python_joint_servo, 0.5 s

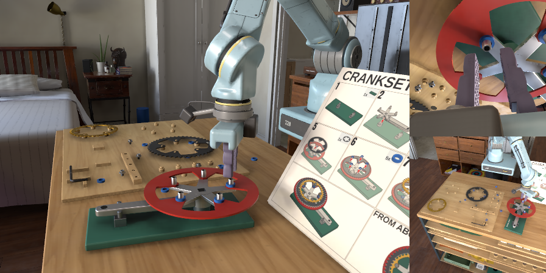R joints -21 53 20 82 -36 57 -110, 564 332 925, 0 1 -100, 60 80 0, 22. Torso joints 580. Base. Camera 822 866 1156, -34 -89 -29, -93 35 1
arm.servo_j([-0.373, 0.934, 0.356, 1.427, -0.634, 0.989, -1.915])
arm.gripper.move(0.022)
torso.move(0.580)
base.move(0.000, 0.000, 0.000)

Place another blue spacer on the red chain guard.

arm.servo_j([-0.289, 0.944, 0.224, 1.386, -0.495, 0.972, -1.540])
